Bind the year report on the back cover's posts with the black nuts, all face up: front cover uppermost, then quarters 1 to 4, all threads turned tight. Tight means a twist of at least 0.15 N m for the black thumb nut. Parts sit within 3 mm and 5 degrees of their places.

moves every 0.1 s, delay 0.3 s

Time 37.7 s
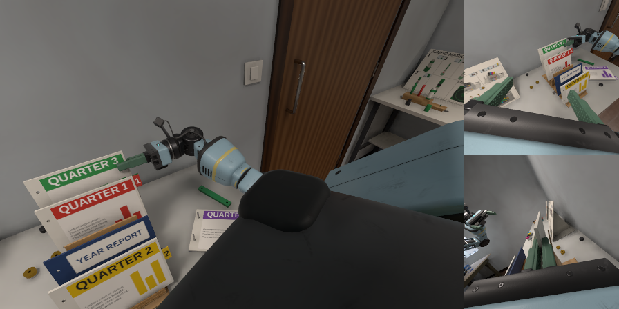C539 R428594357417501444447531579006e531603338 L401561254491548587596529494110e404580143 E447538

R502490505
R504481510498501500500
R507470517496502499500
R510463521494503499500
R516460525492504499500
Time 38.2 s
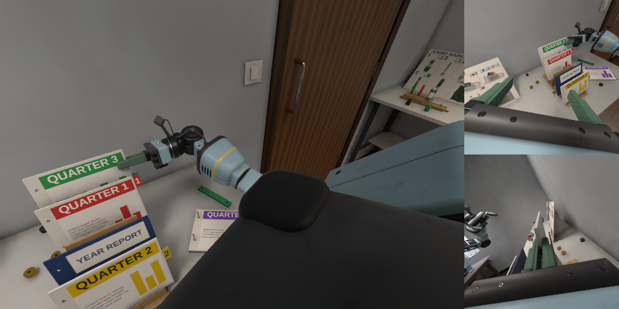C539 R428592358417500444446531578006e531603338 L401561254491548587596529494110e404580143 E447538

R521463526489505498500
R528474524485506498500
R535487519483507498500
R542502512483507497500
R547511505484507497500
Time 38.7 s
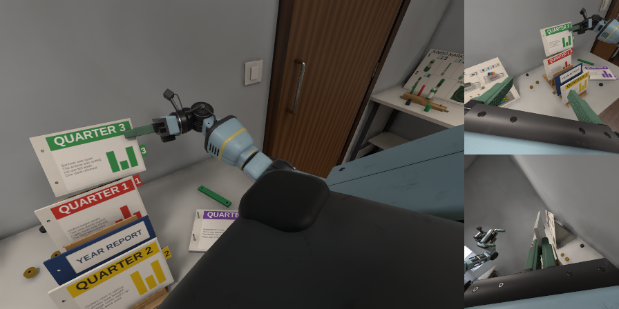C539 R435573370414496449453543577006e535596345 L401561254491548587596529494110e404580143 E447538

R548518500485506497500
R549520496486506496500e550514478
R549522494487505496500e549512475
R548524492488505496500e547509473
R547526491489505496500e544507471
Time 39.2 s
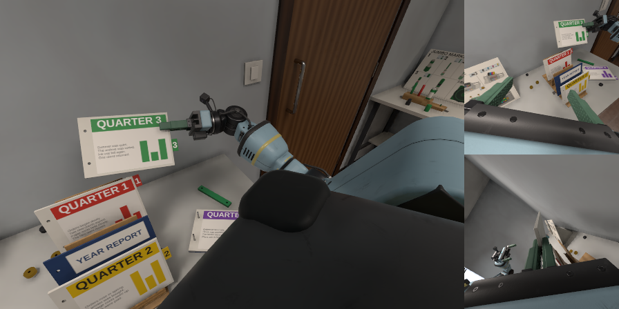C539 R455574375408489462465566567006e559602340 L401561254491548587596529494110e404580143 E447538

R547526490489505496500e541505468
R546529489488505495500e537504466
R544531489489505495500e533502465
R542534488488506494500e530501464
R539536487487506494500e527500464
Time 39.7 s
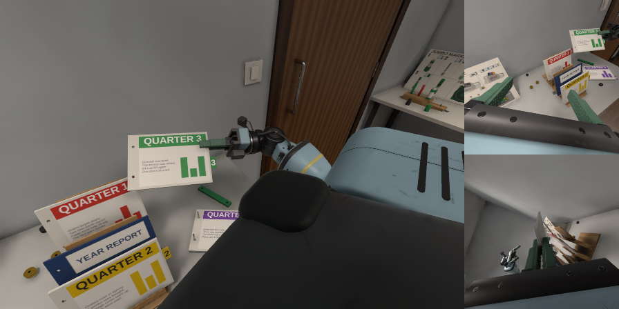C539 R483588371403491476479583551006e585606325 L401561254491548587596529494110e404580143 E447538

R536540487486506493500e524499465
R533541486485507493500e520497467
R531544485485507492500e518496468
R529544485486507492500e514496471
R527542485486507493500
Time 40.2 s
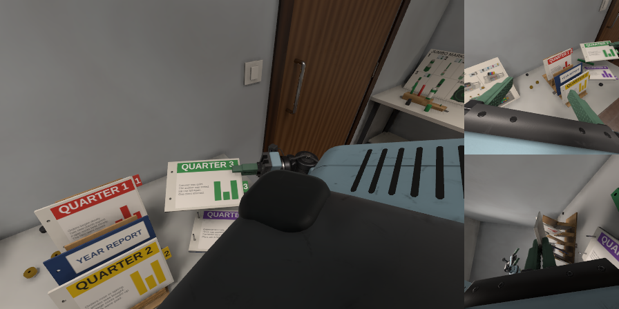C539 R503604366401498486493594534006e602606306 L401561254491548587596529494110e404580143 E447538

R524536486488506495500
R519528489491504497500
R513518492494503498500
R507508496
R502502499499500500500
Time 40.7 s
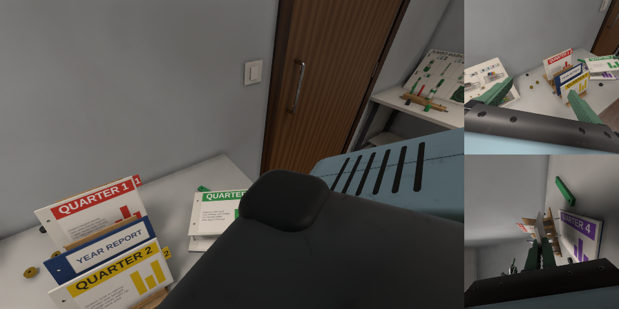C539 R519627359401510499510599508006e610604291 L401561254491548587596529494110e404580143 E447538

R500500500
hold
R499500500
R493501500
R487502501
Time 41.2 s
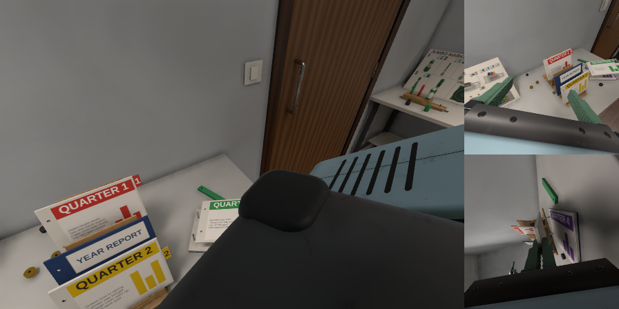C539 R524634356401514501514599500006e611603288 L401561254491548587596529494110e404580143 E447538

R485502501500499501500
R486502501
R491503501
R497503500500500501500
R500504499
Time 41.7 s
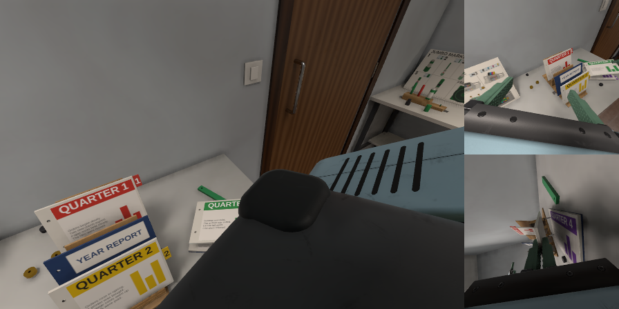C539 R520635356401513501513599500006e609605290 L401561254491548587596529494110e404580143 E447538

R500504499
R500506500
R500507500
R500508500500500499500
R499509500
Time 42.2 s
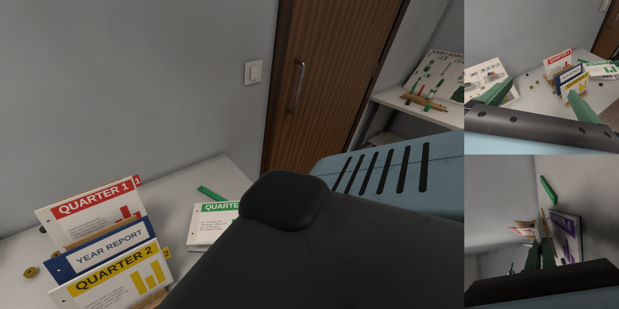C539 R517638356401513500513599500006e607606291 L401561254491548587596529494110e404580143 E447538

hold
R500502500
hold
hold
R500500500500500500524
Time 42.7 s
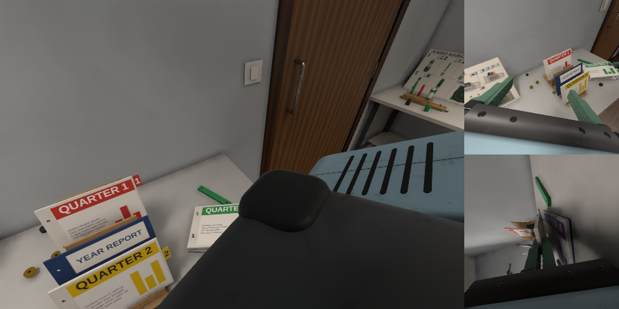C539 R517641356401514500514599500006e606608291 L401561254491548587596529494110e404580143 E447538

hold
hold
hold
R500500500500500499500
R500502500500500493500
R500504500500500487500
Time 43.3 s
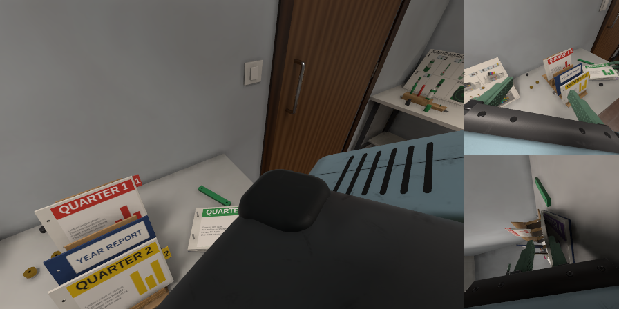C539 R517641356401514500514599500029e606608291 L401561254491548587596529494110e404580143 E447538

R500505500499500485500
R501506500499500485500
R504505500500500486500
R509504500500500487500
R521502500500500492500
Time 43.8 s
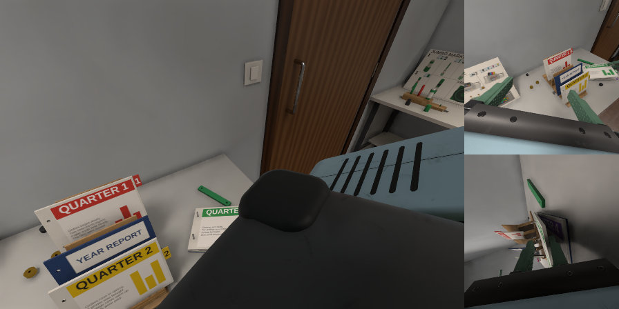C539 R517643356404529500529596500030e611601295 L401561254491548587596529494110e404580143 E447538

R531498499
R532490499
R523482499501500501500
R501481494506496504500
R481485489511492507500
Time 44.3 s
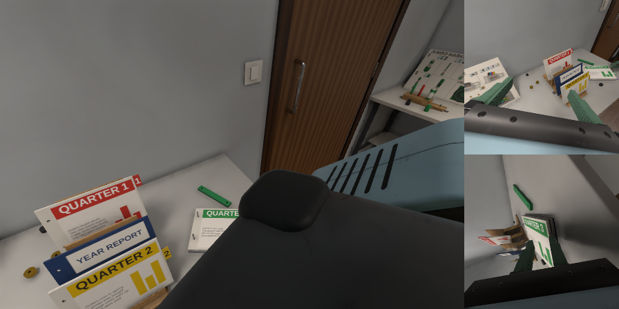C539 R523645356411546501546589500030e618590298 L401561254491548587596529494110e404580143 E447538

R472488487513490509500
R472489486513489509500
R472489486513489510500
R472490486513490510500
R472491486513490509500
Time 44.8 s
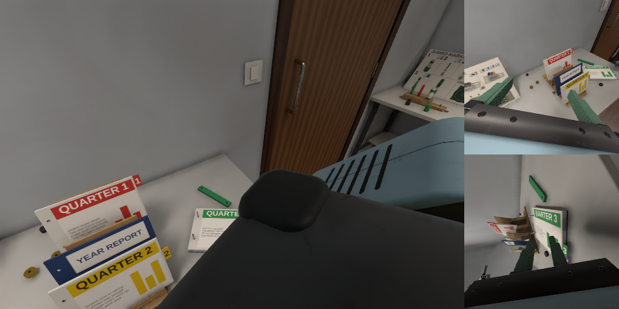C539 R526637353408539499539591513030e618592293 L401561254491548587596529494110e404580143 E447538

R472492485514490509500
R473493486514490509500
R473494486513490509500
R473495486513490509500
R473495485513490509500
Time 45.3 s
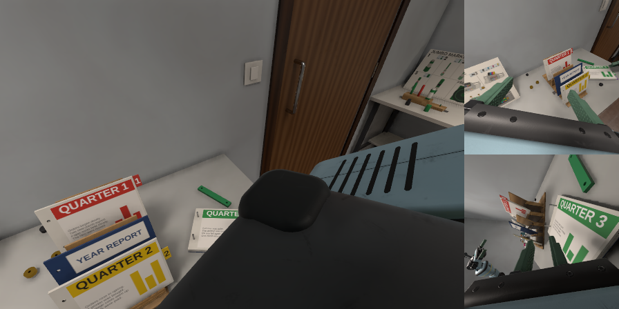C539 R511631345404524488517589542030e611603292 L401561254491548587596529494110e404580143 E447538

R473495485513490510500
R474495485513490510500
R474495485513490509500
R474495485514490509500
R474495485513490509500e476514508
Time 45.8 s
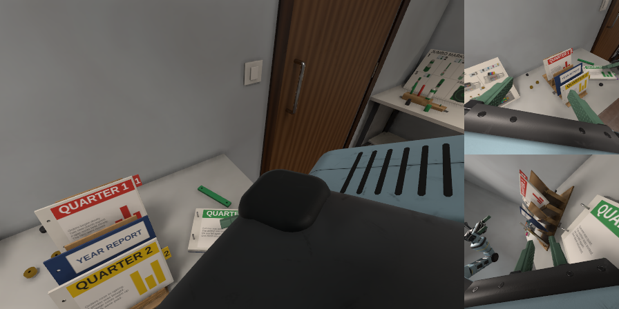C539 R496628337404511474492576564030e600612294 L401561254491548587596529494110e404580143 E447538

R474495485513490509500e475513509
R475495485513490509500e475511510
R475494485514490509500
R477496487512491508500
R481496489509492506500
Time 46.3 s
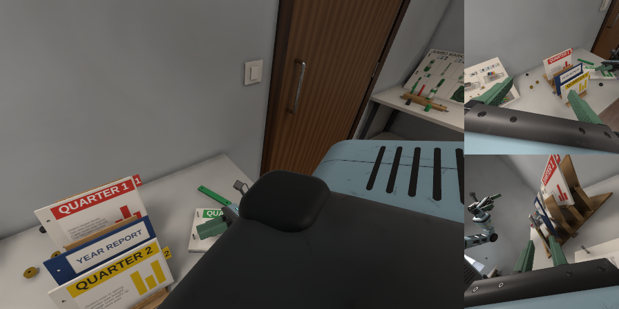C539 R481625327410502456464552577030e588619298 L401561254491548587596529494110e404580143 E447538

R490498494506496504500
R498500498502499501500
hold
R500500500
R498500499
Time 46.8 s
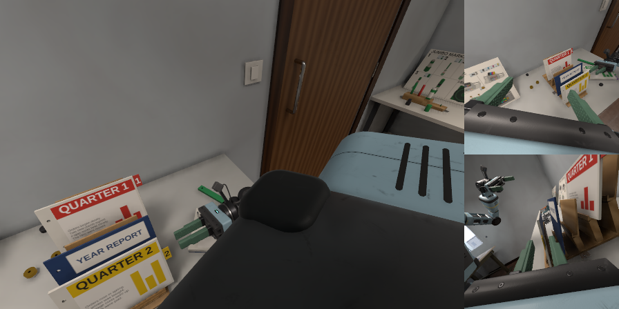C539 R471623321417500444446531579030e577623303 L401561254491548587596529494110e404580143 E447538

R490500494
R483501488
R480501487
R480501487
R482500488
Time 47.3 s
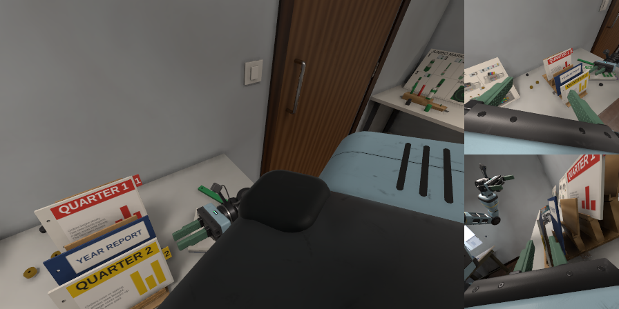C539 R469623320418500443446531578030e576623303 L401561254491548587596529494110e404580143 E447538

R484499489
R490500493
hold
hold
R501500501500500500470
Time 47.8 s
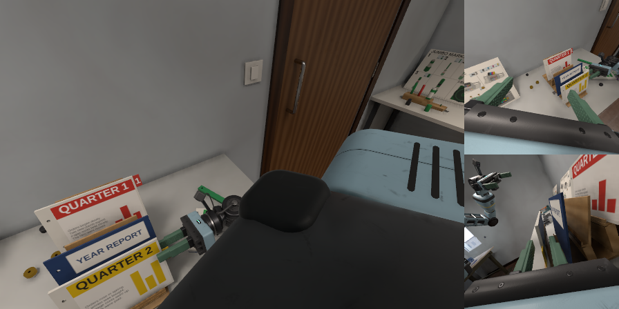C539 R459623313417500444446531578030e570625301 L401561254491548587596529494110e404580143 E447538

hold
R500500500
hold
R500499500
R499493501
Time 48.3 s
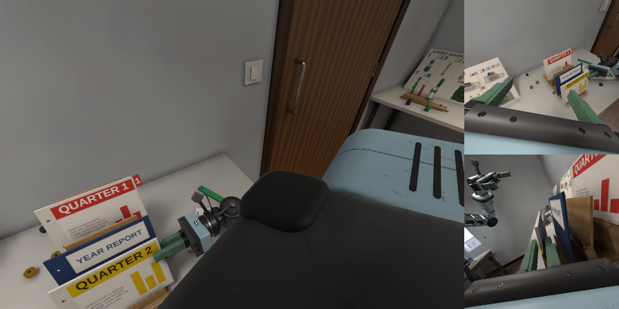C539 R458623312417500444446531578009e569626301 L401561254491548587596529494110e404580143 E447538

R498486502
R500482500
R503483497
R503489497
hold
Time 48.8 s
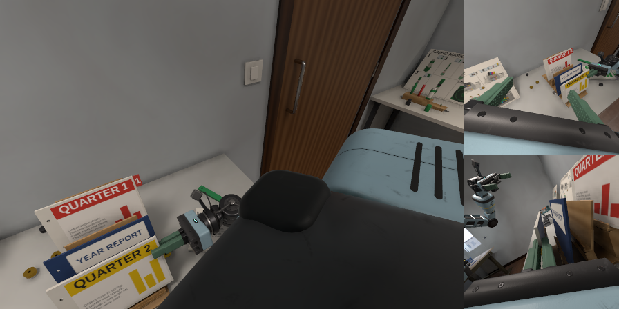C539 R458620313418501443446531579006e569625303 L401561254491548587596529494110e404580143 E447538

hold
hold
R509498503496502500500e506500493
R520496508491504498500e516498489
R531495512487505496500e526495488
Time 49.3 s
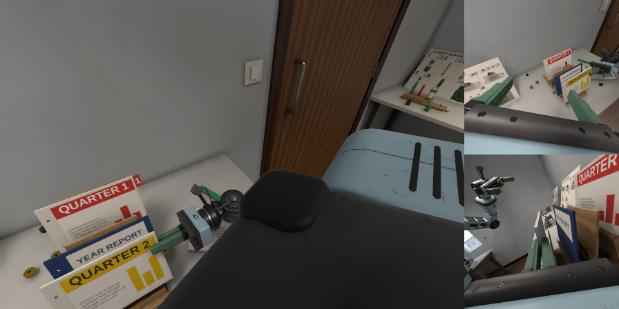C539 R459616312417501444447531579006e571624304 L401561254491548587596529494110e404580143 E447538

R537494516485506496500
R539494517483507496500
R538494516483507496500
R539495516483507496500
R539495516483507497500
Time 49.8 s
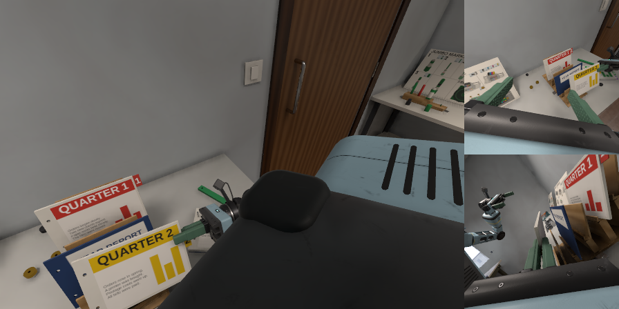C539 R473613318413495451456550575006e581622299 L402561254491548587596529494110e404580143 E447538

R539496516483507496500
R537498516483507496500
R535502516483507496500
R533505517484507495500
R531509519484508494500
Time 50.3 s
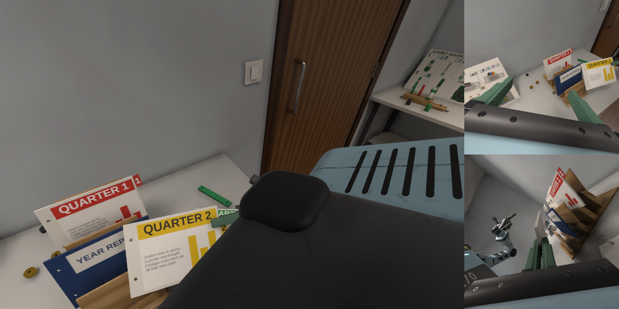C539 R492611326407491464469573561006e598615290 L402561254491548587596529494110e404580143 E447538

R528513520484508493500
R524517522485507493500
R522520524485507492500
R520523524485508491500
R519525525486508491500
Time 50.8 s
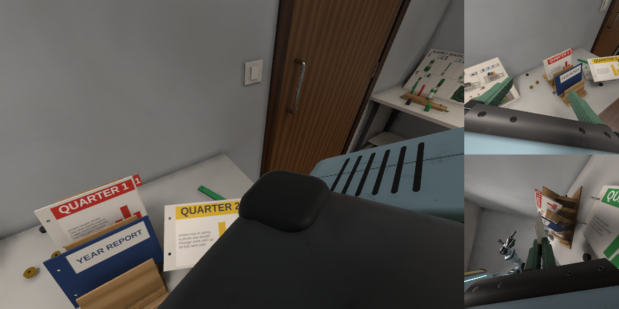C539 R509615336402493480486591539006e608607284 L402561254491548587596529494110e404580143 E447538

R518525525486508492500
R517524524486508492500
R515520519488507494500
R512514514491505496500
R507508508495503498500
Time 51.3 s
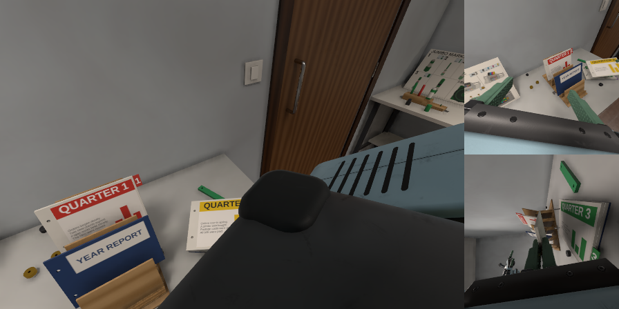C539 R519627350400507494506599514006e612602288 L402561254491548587596529494110e404580143 E447538

hold
hold
hold
hold
R494500499
R488501499501499502500
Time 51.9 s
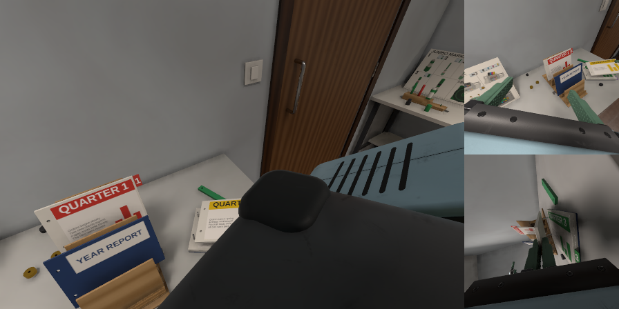C539 R524634356401514501514599500006e613600291 L402561254491548587596529494110e404580143 E447538

R485501499
R487502500
R492503500500500501500
R497504500
R500504500
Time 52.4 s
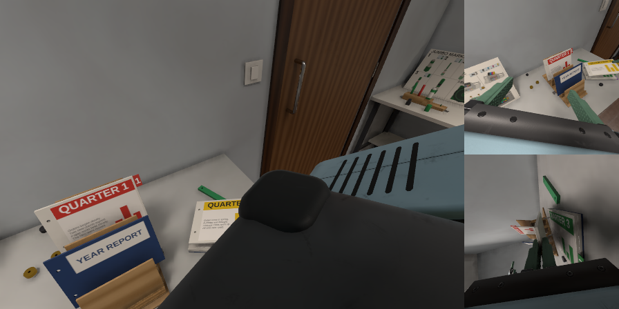C539 R520634356401513500513599501006e612602292 L402561254491548587596529494110e404580143 E447538

R501504500
R500506499
R500507499500500500500
R500508500500500499500
R499509500
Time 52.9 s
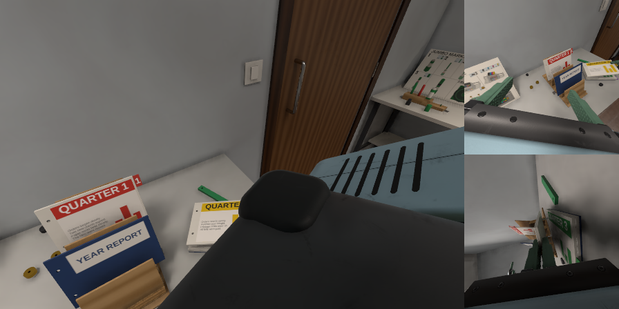C539 R518637356401512500512599501006e610603292 L402561254491548587596529494110e404580143 E447538

R499506500499499499500
hold
hold
hold
hold
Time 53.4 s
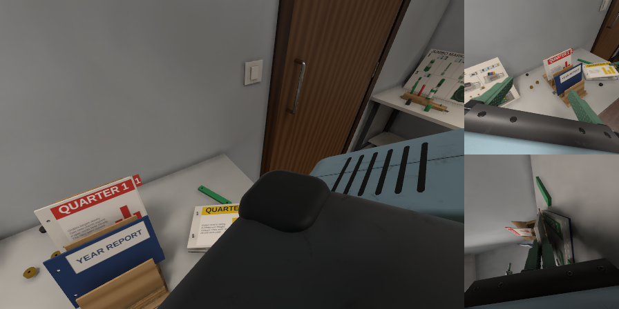C539 R518641356401514500514599501006e609605293 L402561254491548587596529494110e404580143 E447538

R500500499500500500525
hold
hold
hold
R500500501500500499500
R500501501500500494500
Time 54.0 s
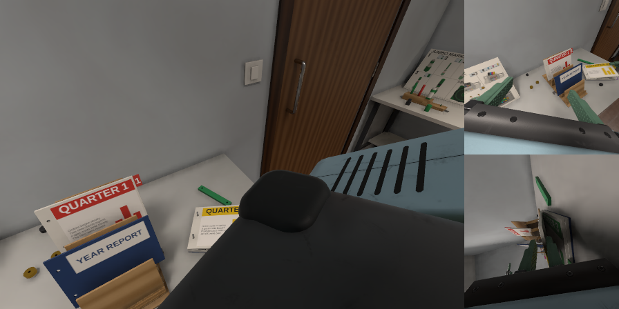C539 R518641356401514500514599500019e609604293 L402561254491548587596529494110e404580143 E447538

R500503500500500488500
R500503500500500485500e515477512
R502503500500501484500
R504503501500501485500
R507504500499500487500
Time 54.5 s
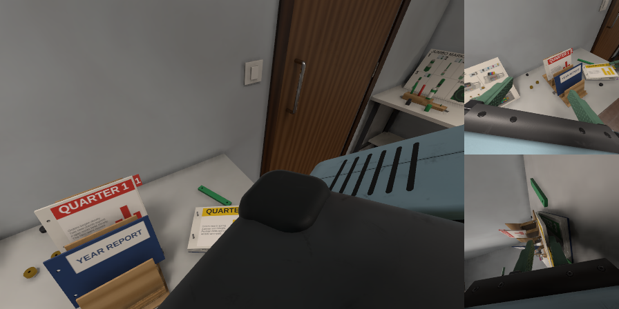C539 R518641356403523500523597501031e612601295 L402561254491548587596529494110e404580143 E447538

R518501499500500492500
R529498499500500497500
R531489499
R522481499501499501500
R499481500505496504500
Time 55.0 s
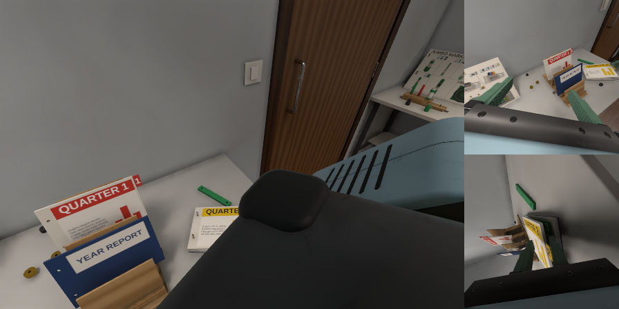C539 R524643356411546501546589500031e619587302 L401561254491548587596529494110e404580143 E447538

R476486502510493507500
R465487503512491509500
R464488502512490509500
R465487501512490509500
R465487500513490508500
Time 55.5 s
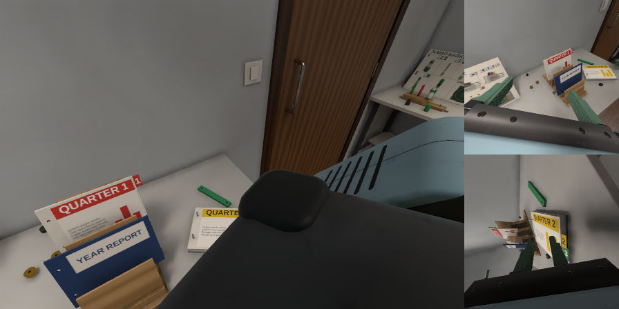C539 R524635356408540499539591512031e620587298 L401561254491548587596529494110e404580143 E447538

R465488501513491508500
R465488501512491509500
R466488500512491509500
R466487500512491509500
R466487500512490508500
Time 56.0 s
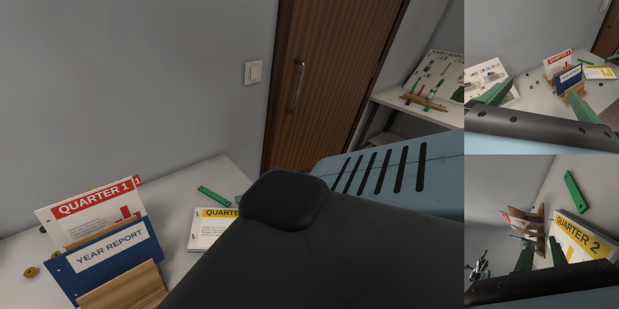C539 R505628357404525489519590539031e610598305 L401561254491548587596529494110e404580143 E447538

R465488500513490508500
R466488500513491509500
R466488500512491509500
R466488499512491508500
R466487499512491508500
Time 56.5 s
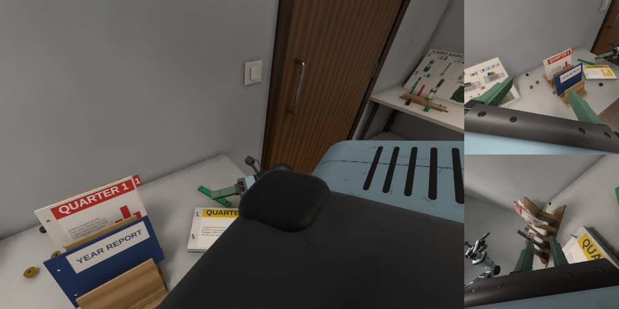C539 R486621356404513476495579561031e596607314 L401561254491548587596529494110e404580143 E447538

R466488499513491509500
R466488499513491509500
R466488499512490509500
R467488500512491508500
R467488499513491508500
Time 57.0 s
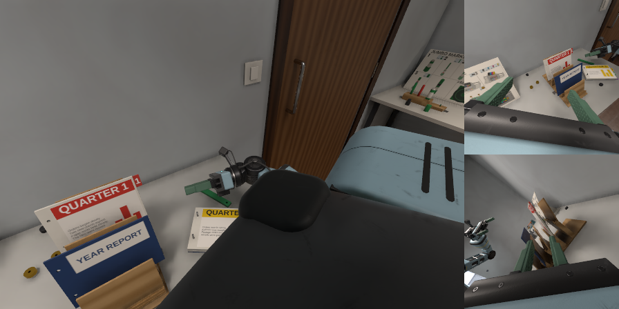C539 R468615356408504461471560574031e578613322 L401561254491548587596529494110e404580143 E447538

R469489499512491508500
R474491499510493507500
R481494499507495505500
R490496499504497502500
hold
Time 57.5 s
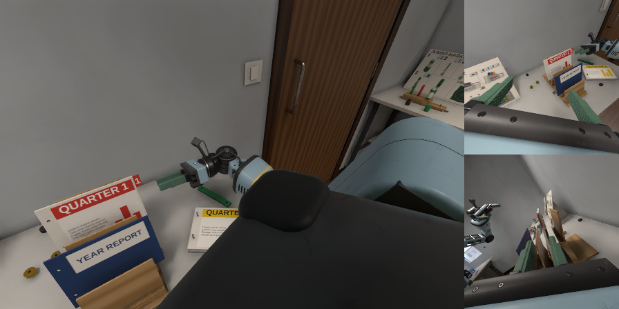C539 R452609355415500447452539578031e555612331 L401561254491548587596529494110e404580143 E447538

R500500500
hold
R498500499
R490502493
R482503487
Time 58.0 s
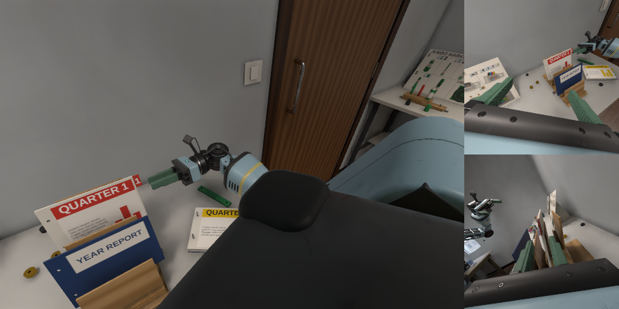C539 R447607355418500443446531578031e549611333 L401561254491548587596529494110e404580143 E447538

R479502485
R480501486
R481501487
R483501489
R490500493
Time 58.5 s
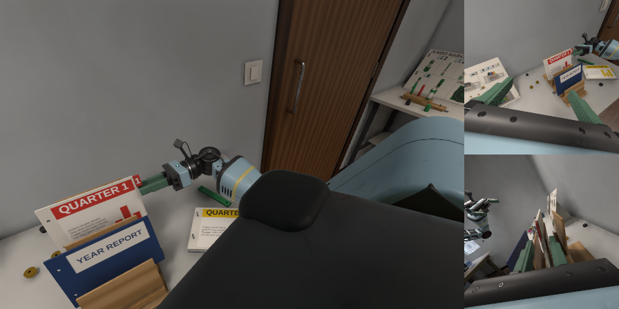C539 R440608349418500443446531578031e545612331 L401561254491548587596529494110e404580143 E447538

R497500498
R500500500
R500500500500500500470
hold
hold
hold
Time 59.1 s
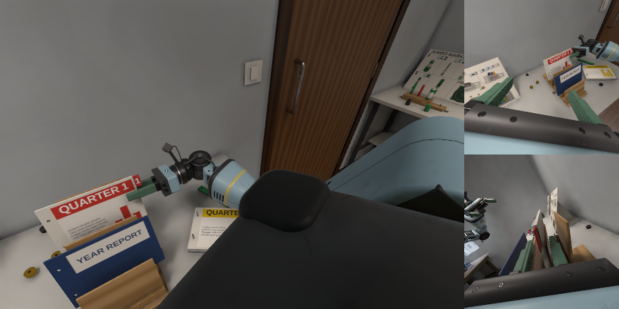C539 R434608345418500443446531578031e541613330 L401561254491548587596529494110e404580143 E447538

hold
hold
hold
hold
hold
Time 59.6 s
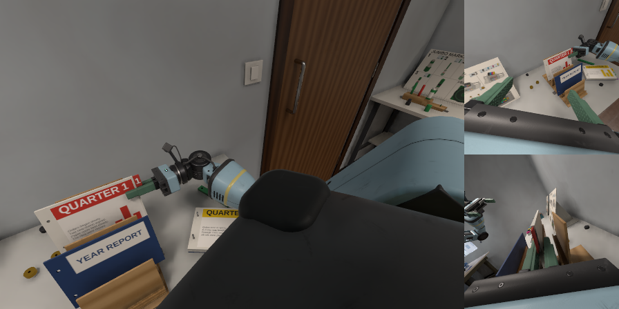C539 R434608346417501444447531579011e541613329 L401561254491548587596529494110e404580143 E447538

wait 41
R502497497
R501491498
R501484499
R502476497e500498503
R504470495
R504468495
hold
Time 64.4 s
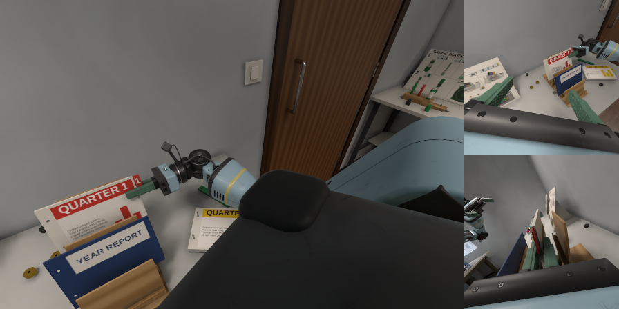C539 R434608345417504444448532579011e542612329 L401561254491548587596529494110e404580143 E447538

hold
R499502501
R500498502499500501500
R505490505496501500500
R511482509493503499500
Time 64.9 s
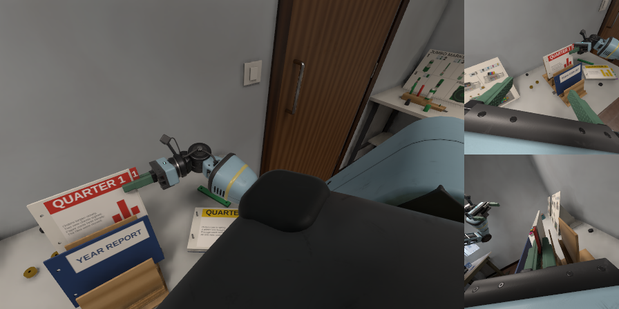C539 R434600345418501443446531579006e542612331 L401561254491548587596529494110e404580143 E447538

R520476514489505497500
R527474515486507496500
R533475511484507496500
R537480505483507496500
R541488499483507496500
